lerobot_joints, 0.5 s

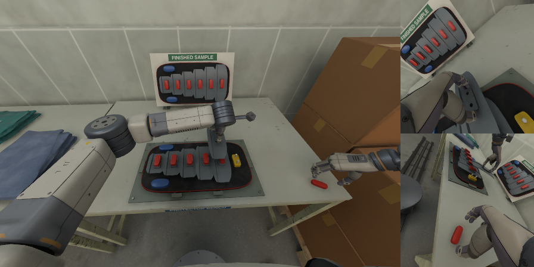R joints 93 106 -104 100 124 -66 -76, 347 -513 58, 1 0 -100, 52 86 0, 67, tips 15 6 124, 24 88 125, 7 87 125, -10 41 65, -21 39 59. L joints 82 2 -86 86 45 -88 82, 569 -117 100, 1 -1 -100, -100 2 -1, 55, tips 15 -10 125, 24 -80 125, 7 -80 125, -10 -43 56, -22 -42 51. Torso joints 623. Base. Head -4 44. Camera 132 -6 538, 72 -5 -69, -7 -100 0
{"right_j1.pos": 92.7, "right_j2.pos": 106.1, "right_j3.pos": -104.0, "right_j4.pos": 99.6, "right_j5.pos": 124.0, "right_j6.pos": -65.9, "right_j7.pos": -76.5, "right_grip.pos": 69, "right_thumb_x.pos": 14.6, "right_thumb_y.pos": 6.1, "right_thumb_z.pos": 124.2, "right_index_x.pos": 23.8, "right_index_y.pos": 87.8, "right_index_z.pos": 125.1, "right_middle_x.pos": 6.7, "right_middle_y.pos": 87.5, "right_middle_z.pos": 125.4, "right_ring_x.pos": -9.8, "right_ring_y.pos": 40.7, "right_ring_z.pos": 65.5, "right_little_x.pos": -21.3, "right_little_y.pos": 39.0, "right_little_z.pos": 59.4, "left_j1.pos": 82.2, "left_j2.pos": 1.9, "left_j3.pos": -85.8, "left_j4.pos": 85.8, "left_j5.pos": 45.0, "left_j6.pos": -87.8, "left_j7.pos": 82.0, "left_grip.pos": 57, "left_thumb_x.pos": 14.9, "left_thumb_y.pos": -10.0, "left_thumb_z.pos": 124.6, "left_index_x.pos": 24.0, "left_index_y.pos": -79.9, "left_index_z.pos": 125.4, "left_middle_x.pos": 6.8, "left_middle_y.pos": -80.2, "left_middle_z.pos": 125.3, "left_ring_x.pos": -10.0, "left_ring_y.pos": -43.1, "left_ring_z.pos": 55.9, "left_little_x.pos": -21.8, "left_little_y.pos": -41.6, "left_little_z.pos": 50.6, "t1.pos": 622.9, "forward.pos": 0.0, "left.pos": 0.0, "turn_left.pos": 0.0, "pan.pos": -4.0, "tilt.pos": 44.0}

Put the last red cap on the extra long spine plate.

{"right_j1.pos": 92.8, "right_j2.pos": 106.1, "right_j3.pos": -103.7, "right_j4.pos": 99.8, "right_j5.pos": 123.9, "right_j6.pos": -66.1, "right_j7.pos": -76.1, "right_grip.pos": 70, "right_thumb_x.pos": 14.6, "right_thumb_y.pos": 6.0, "right_thumb_z.pos": 124.2, "right_index_x.pos": 23.8, "right_index_y.pos": 88.7, "right_index_z.pos": 125.8, "right_middle_x.pos": 6.8, "right_middle_y.pos": 88.0, "right_middle_z.pos": 125.5, "right_ring_x.pos": -9.8, "right_ring_y.pos": 40.7, "right_ring_z.pos": 65.2, "right_little_x.pos": -21.2, "right_little_y.pos": 39.1, "right_little_z.pos": 59.2, "left_j1.pos": 81.2, "left_j2.pos": -9.1, "left_j3.pos": -87.9, "left_j4.pos": 88.7, "left_j5.pos": 44.2, "left_j6.pos": -96.0, "left_j7.pos": 93.0, "left_grip.pos": 42, "left_thumb_x.pos": 15.9, "left_thumb_y.pos": -25.7, "left_thumb_z.pos": 123.4, "left_index_x.pos": 22.7, "left_index_y.pos": -72.6, "left_index_z.pos": 125.1, "left_middle_x.pos": 6.6, "left_middle_y.pos": -72.9, "left_middle_z.pos": 124.0, "left_ring_x.pos": -10.2, "left_ring_y.pos": -42.5, "left_ring_z.pos": 56.1, "left_little_x.pos": -21.3, "left_little_y.pos": -41.1, "left_little_z.pos": 51.4, "t1.pos": 621.1, "forward.pos": 0.0, "left.pos": 0.1, "turn_left.pos": 0.0, "pan.pos": -3.9, "tilt.pos": 44.0}
